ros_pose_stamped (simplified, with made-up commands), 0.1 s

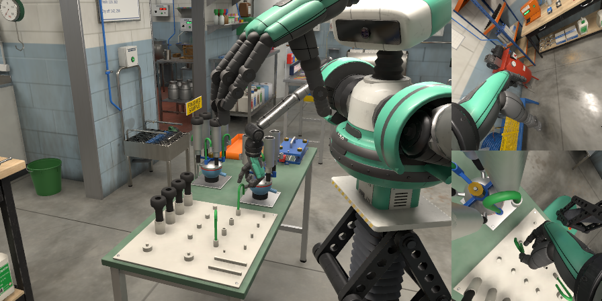R 257 -525 131, 58 -24 -78, -75 20 -63, 9, tips 15 30 124, 15 63 126, 6 43 74, -9 41 66, -22 39 59. L 381 458 669, 0 1 -100, -100 0 0, 96, tips 15 12 123, 21 -106 124, 4 -106 125, -13 -107 122, -28 -104 102. Base. Camera 486 902 780, -11 -94 -34, -99 11 -1
right_pose: {position: {x: 0.2565, y: -0.5252, z: 0.1312}, orientation: {x: -0.563, y: 0.756, z: -0.287, w: 0.173}}
right_gripper: {position: 0.0086}
right_thumb: {thumb_x: 0.0150, thumb_y: 0.0298, thumb_z: 0.1241}
right_index: {index_x: 0.0155, index_y: 0.0634, index_z: 0.1255}
right_middle: {middle_x: 0.0065, middle_y: 0.0435, middle_z: 0.0741}
right_ring: {ring_x: -0.0095, ring_y: 0.0405, ring_z: 0.0656}
right_little: {little_x: -0.0216, little_y: 0.0392, little_z: 0.0590}
left_pose: {position: {x: 0.3811, y: 0.4583, z: 0.6687}, orientation: {x: -0.707, y: 0.708, z: 0.002, w: 0.002}}
left_gripper: {position: 0.0960}
left_thumb: {thumb_x: 0.0150, thumb_y: 0.0120, thumb_z: 0.1231}
left_index: {index_x: 0.0211, index_y: -0.1057, index_z: 0.1242}
left_middle: {middle_x: 0.0040, middle_y: -0.1062, middle_z: 0.1253}
left_ring: {ring_x: -0.0126, ring_y: -0.1069, ring_z: 0.1215}
left_little: {little_x: -0.0282, little_y: -0.1044, little_z: 0.1022}
base: {forward: 0.0000, left: 0.0000, turn_left: 0.000}

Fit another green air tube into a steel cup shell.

right_pose: {position: {x: 0.2633, y: -0.5275, z: 0.1229}, orientation: {x: -0.563, y: 0.756, z: -0.286, w: 0.173}}
right_gripper: {position: 0.0089}
right_thumb: {thumb_x: 0.0149, thumb_y: 0.0296, thumb_z: 0.1242}
right_index: {index_x: 0.0154, index_y: 0.0637, index_z: 0.1256}
right_middle: {middle_x: 0.0062, middle_y: 0.0434, middle_z: 0.0735}
right_ring: {ring_x: -0.0095, ring_y: 0.0406, ring_z: 0.0658}
right_little: {little_x: -0.0214, little_y: 0.0390, little_z: 0.0588}
left_pose: {position: {x: 0.3818, y: 0.4582, z: 0.6685}, orientation: {x: -0.707, y: 0.708, z: 0.002, w: 0.002}}
